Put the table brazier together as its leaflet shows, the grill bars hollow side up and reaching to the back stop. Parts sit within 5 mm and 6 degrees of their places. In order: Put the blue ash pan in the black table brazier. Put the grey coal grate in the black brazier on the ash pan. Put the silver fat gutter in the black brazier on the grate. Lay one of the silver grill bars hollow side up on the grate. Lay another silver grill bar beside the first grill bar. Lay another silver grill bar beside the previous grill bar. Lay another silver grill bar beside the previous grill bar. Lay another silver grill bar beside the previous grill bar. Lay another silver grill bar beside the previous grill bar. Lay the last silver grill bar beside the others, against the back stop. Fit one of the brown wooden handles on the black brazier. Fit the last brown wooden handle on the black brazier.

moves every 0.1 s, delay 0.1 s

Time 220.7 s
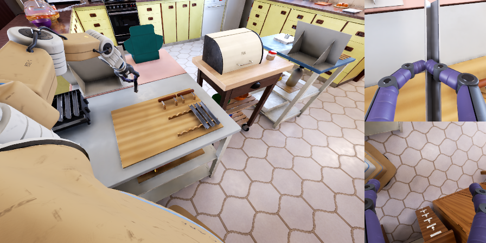C549 R611545224514590541597480512126t500426646i500574647e594498141 L430613427507584555595477523000t500507644i500495645e414537337 E534549

B484510513
B474517522
L495498497i500533477 B464523530
B457527536
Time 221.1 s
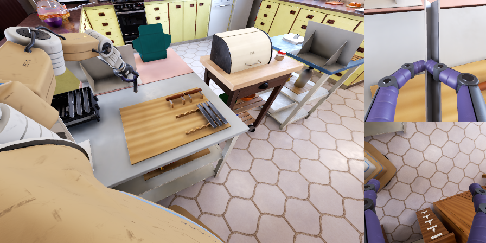C549 R610545223514590541597480512126t500426646i500574647e594498140 L429612426506583555595477523000t500507644i500495645e415537338 E534549

B451530541
B450531543
B449532543
B452530540
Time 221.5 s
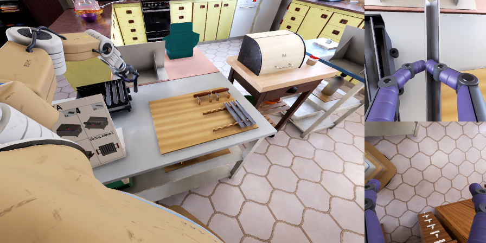C549 R610545224514590541597480512126t500426646i500574647e595498140 L430613427507584555595477523000t500507644i500495645e418537339 E534549

B458526534
B466522529
B477515520
B487508511
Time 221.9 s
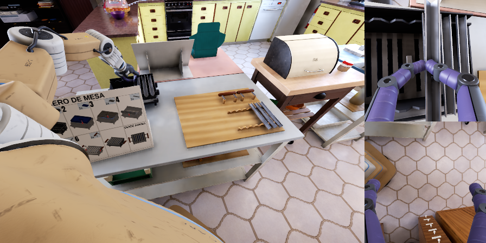C549 R611544224514590541597479511126t500426646i500574647e597498142 L431613427507583555595477523000t500507644i500495645e417537339 E534549

hold
hold
hold
hold
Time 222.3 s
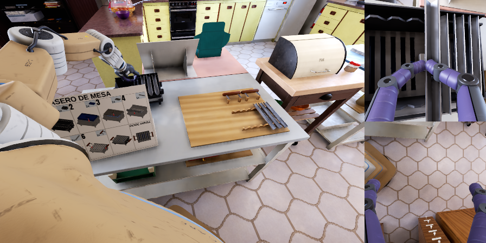C549 R611545224514590541597480512126t500426646i500574647e594498142 L431612427507584555595477523000t500507644i500495645e414537337 E534549

L498498498500500500500
hold
hold
hold
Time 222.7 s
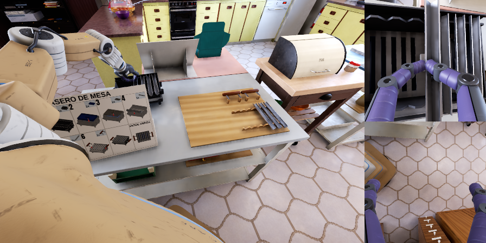C549 R611545224514590541597479512126t500426646i500574647e594498141 L430613427507584554595477523000t500507644i500495645e414537337 E534549

L501500498500500502500
L501502497499499503500
L502506496499498505500
L502510497499498506500
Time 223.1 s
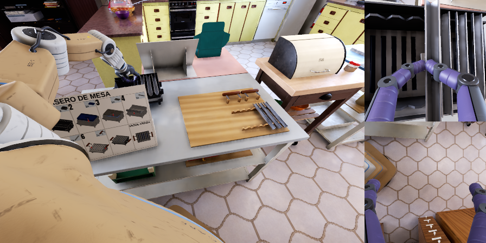C549 R611545224514590541597480512126t500426646i500574647e594498141 L430614427504584554595480524000t500507644i500495645e415537337 E534549

L501513499499499504500
L500514501
L499512502
L499509501t500481489i500526485
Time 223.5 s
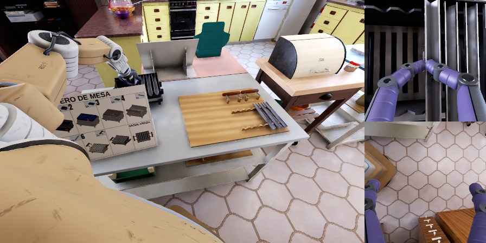C549 R611545224514590541597480512126t500426646i500574647e594498141 L431620427499585553596485525000t500507644i500495645e419540339 E534549

L500503500t500493497i500509496
L500500499t500501500i500499500
Lt500502500
Lt500501500
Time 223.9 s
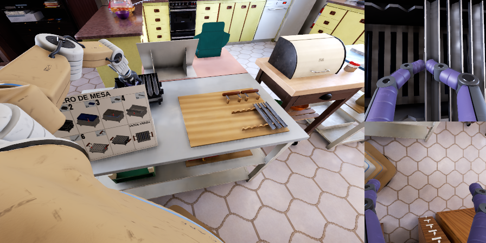C549 R611545224514590541597480512126t500426646i500574647e594498142 L430622428499585553596485525000t500509644i500492646e421542340 E534549

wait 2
L499498498t500505500i500498499
L498496498
L498490498t500505500i500498499
L499482499t500504501i500499500
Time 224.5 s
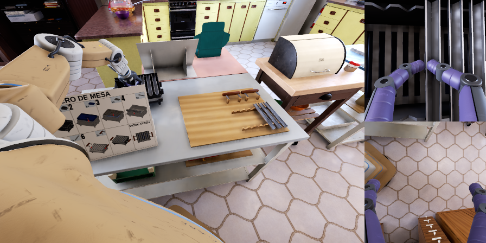C549 R611545224514590541597480512126t500426646i500574647e594498142 L430622427499585553596485525003t500511644i500491645e421541340 E534549

L500473499t500502501i500498501
L503468499t500500502i500499502
L518473499500498500500t500498501
L535484500499497499500t500497501i500500501
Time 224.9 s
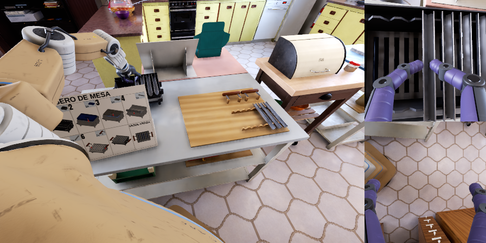C549 R611545224514590541597480512126t500426646i500574647e594498141 L431611428499585553595485526008t500514646i500489646e420535339 E534549

L549495498499497499500t500496498i500507497
L555501494499497499500t500499500i500500499
L556503487500496499500i500499500
L555502482500496498500
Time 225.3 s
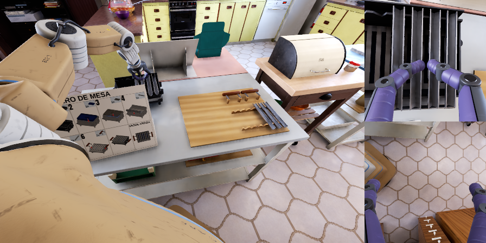C549 R611545224514590541597480512126t500426646i500574647e594498141 L447610427498585552594484529001t500511645i500492645e429535342 E534549

L553502478500496498500i500498501
L551503474499497498500
L549503471499497498500
L548505469500497499500
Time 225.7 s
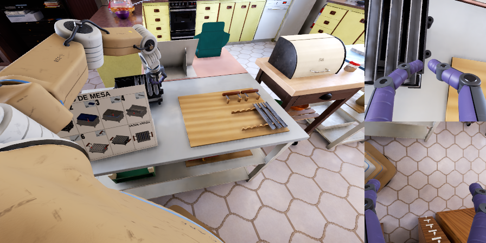C549 R611545224514590541597480512126t500426646i500574647e594498141 L470611419498586552592482535006t500512646i500489646e438535343 E534549

L545512469500498499500
L542520468500498499500
L537525468499498499500
L536526467499498499500
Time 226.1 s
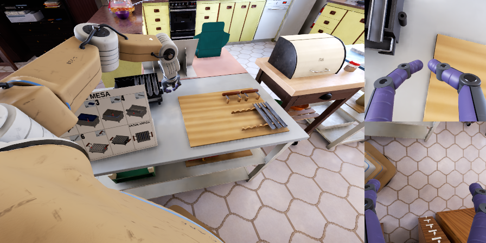C549 R611545224514590541597480512126t500426646i500574647e594498141 L491618405497586552590480538006t500512646i500489646e451539343 E534549

L536526466500498499500
L535525465500498498500e534516492
L532522467
L528519470500498499500
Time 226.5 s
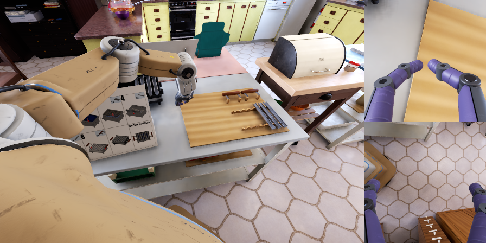C549 R611545224514590541597480512126t500426646i500574647e594498141 L506630391497586551589479541006t500512646i500489646e463546340 E534549

L519515477
L513510484
L506504492
L501500497
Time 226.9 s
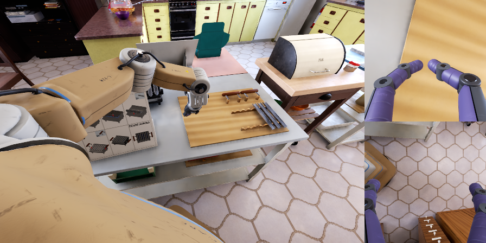C549 R611545224514590541597480512126t500426646i500574647e594498141 L513636383496586551588478542006t500512646i500489646e469550338 E534549

hold
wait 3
L498499500
L496499500
L496499500
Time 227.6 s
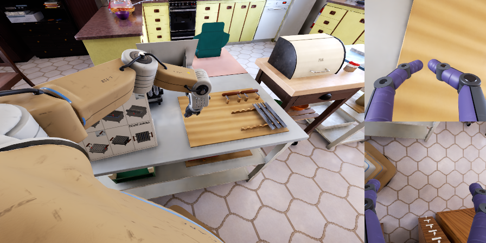C549 R611545224514590541597480512126t500426646i500574647e594498141 L514636382497586551588478542006t500512646i500489646e470550338 E534549

hold
hold
hold
B504497497
B511493492
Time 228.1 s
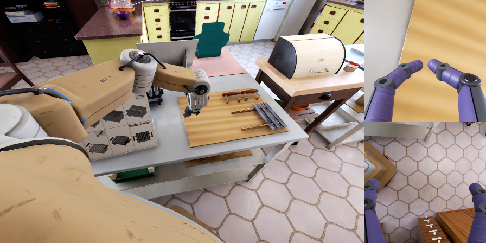C549 R611545224514590541597480512126t500426646i500574647e594498141 L513636383497586551588478542006t500512646i500489646e469550338 E534549

B519487486
B526481481
B533476476
B540472471
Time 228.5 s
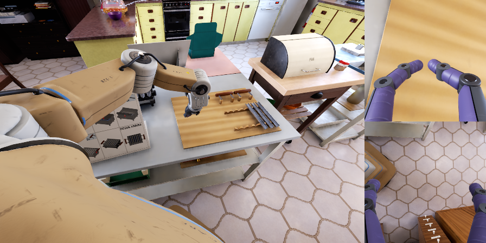C549 R611545224514590541597479512126t500426646i500574647e595498142 L514636383497586551588478542006t500512646i500489646e470550338 E534549

B543470469
B545468467
B546467467
B545468467
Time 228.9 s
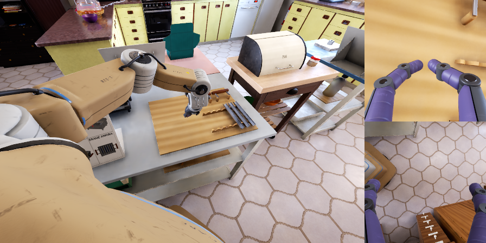C549 R611545224514590541597480512126t500426646i500574647e595498141 L513636383496586551588478542006t500512646i500489646e473550339 E534549

B543469468
B539473472
B533477476
B527481480
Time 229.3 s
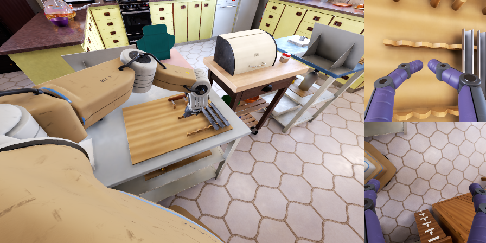C549 R610546224514590541597480512126t500426646i500574647e593498141 L513636382496586551588479542006t500512646i500489646e468550338 E534549

B519486486
B511492492
hold
hold
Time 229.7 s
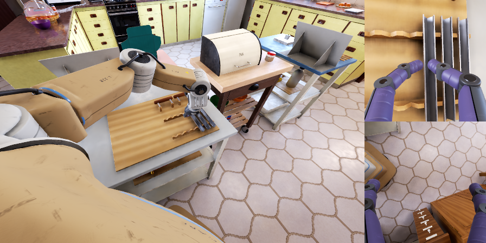C549 R610545224514590541597480512126t500426646i500574647e592498141 L512636382496586551588478542006t500512646i500489646e468550338 E534549

hold
hold
hold
L501503498
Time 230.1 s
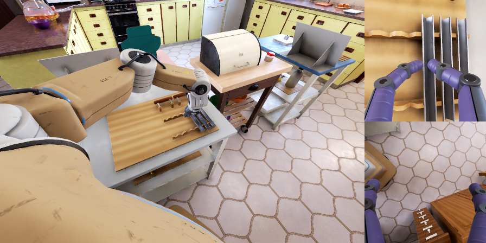C549 R611545224514590541597480512126t500426646i500574647e594498142 L513636383497586551588478542006t500512646i500489646e469550338 E534549

L501508496
L502514495500500499500
L502516496
L501515498
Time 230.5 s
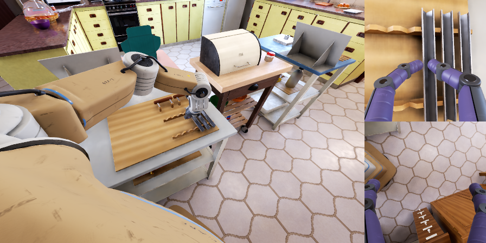C549 R611545224514590541597480512126t500426646i500574647e594498141 L514639382497586551588478542006t500512646i500489646e470552337 E534549

L499511499
hold
L499501499
hold
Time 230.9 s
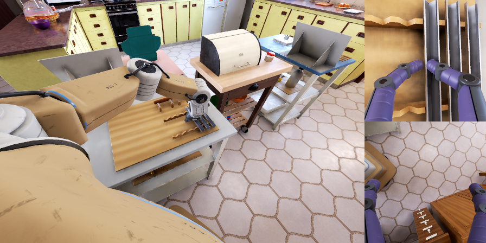C549 R611545224514590541597480512126t500426646i500574647e594498142 L515644381497586551588478542004t500510645i500489646e471555336 E534549

Lt500503501i500504500
hold
Li500505500
Li500502500
Lt500492497i500514493
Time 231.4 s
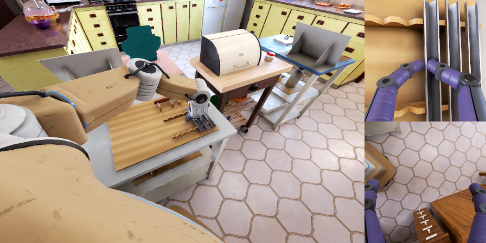C549 R611545224514590541597480512126t500426646i500574647e594498142 L515644381497586551588478542001t500510645i500492647e471555336 E534549

Lt500482491i500528482
Lt500475485i500536473
Lt500477486i500535475
L499499499t500477486i500535475
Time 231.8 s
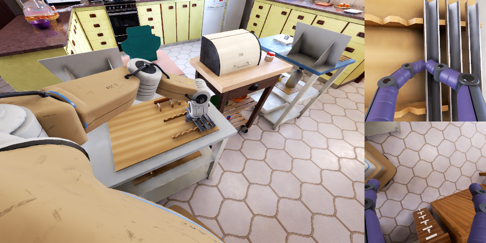C549 R611545224514590541597480512126t500426646i500574647e594498142 L515645381497586551588478542000t500507644i500495645e471555336 E534549

hold
Lt500479488i500532478
Lt500483491i500527483
Lt500481489i500530480
L499495500t500477486i500535475
L499488500
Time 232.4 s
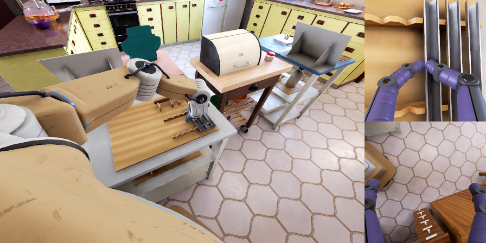C549 R611545224514590541597480512126t500426646i500574647e594498142 L515645381497586551588478542000t500507644i500495645e471555336 E534549

L496478501t500482490i500528482
L492470502500501500500t500488494i500520489
L481467508t500490495i500517491
L468471514500502500500t500487493i500521488
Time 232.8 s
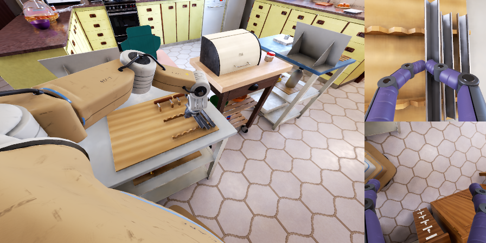C549 R610545224514590541597480512126t500426646i500574647e594498141 L511634382498586551588478542000t500508644i500495645e466548339 E534549

L458476519500503500500t500483491i500525485
L452480521500503500500t500481489i500528482
L451483522500503500500t500478487i500531479
L451485522501503500500t500476486i500534476
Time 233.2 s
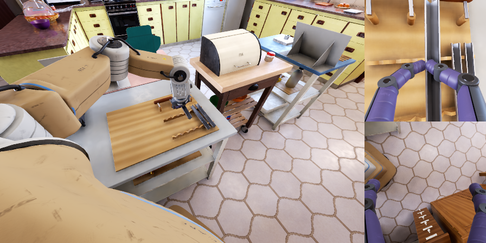C549 R611545224514590541597480512126t500426646i500574647e594498141 L496626390500586551590477538000t500508644i500495645e451543343 E534549

L451486521501503501500
L450486522t500477486
L451487522500503500500
L449487522501503500500
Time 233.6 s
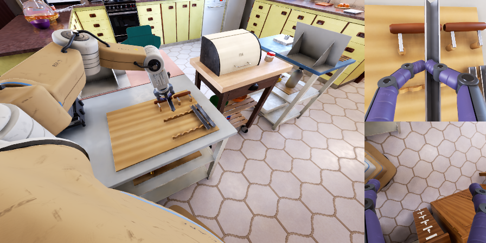C549 R611545224514590541597480512126t500426646i500574647e594498141 L474621400501585552591478534000t500507644i500495645e428539342 E534549

L450488521501503500500
L450488522501503500500
L451490522501503500500
L450490522502503500500
